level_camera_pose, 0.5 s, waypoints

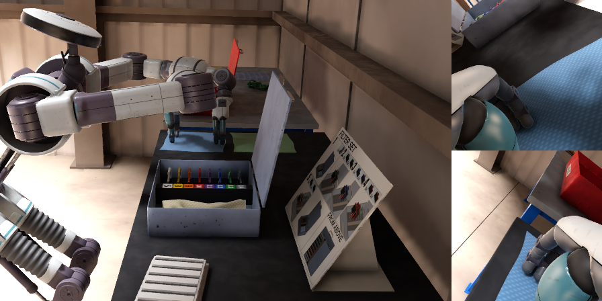R -203 665 2024, 1 100 0, -3 0 100, 53, tips 22 23 153, 30 97 154, 6 95 154. L -11 666 2015, -1 100 0, -2 0 100, 37, tips 22 -33 151, 30 -87 153, 6 -94 154. Base. Camera 1535, 1 34 94, 100 -3 0
R449666756501600500497500600053t500500500i500500500m500500500 L497666754499600500498500600037t500500500i500500500m500500500 B500500500

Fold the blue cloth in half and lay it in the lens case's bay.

R450666756501600500497500600003t502531493i500475496m500485497 L497667754499600500498500600044t499507502i500497501m500504501
